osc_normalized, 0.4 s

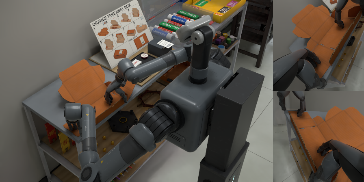R 534 -75 829, -25 -7 -97, 87 43 -26, 73, tips 17 1 123, 28 91 124, 6 90 124, -17 91 121. L 548 192 823, -14 1 -99, -89 44 13, 49, tips 17 -14 124, 27 -80 125, 6 -78 124, -16 -80 121. Base. Camera -380 865 2002, 49 -59 -65, -78 -62 -2

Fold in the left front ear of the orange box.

[0.000, -0.006, -0.037, 0.000, 0.000, 0.000, -0.50, 0.002, 0.009, 0.002, 0.000, 0.000, 0.000, 0.000, 0.006, 0.004, 0.000, 0.000, 0.000, -0.002, 0.000, -0.001, 0.000, 0.000, 0.000, -0.10, 0.000, 0.000, 0.000, 0.000, 0.000, 0.000, 0.000, -0.007, 0.001, 0.000, 0.000, 0.000, 0.000, 0.000, 0.000]
